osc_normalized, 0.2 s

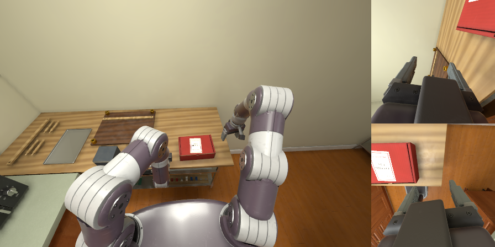R 487 -317 193, 8 0 -100, 16 -99 1, 80. L 468 76 186, 97 0 -25, -25 0 -97, 80. Base. Camera 22 -9 852, 67 -6 -74, -9 -100 0

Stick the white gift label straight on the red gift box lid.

done
